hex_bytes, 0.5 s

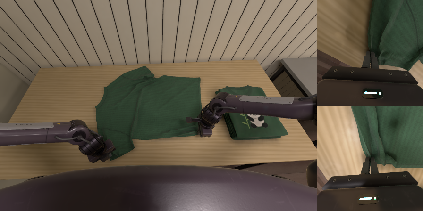R 231 720 271, 0 100 1, -1 -1 100, 4. L -259 720 145, 0 100 1, 83 -1 56, 2. Base. Head 0 58. Camera 735, 0 85 53, 100 0 0

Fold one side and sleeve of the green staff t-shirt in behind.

7F27F57CB8158037FCF7C80E8057D98217F981FFCB800800800800800
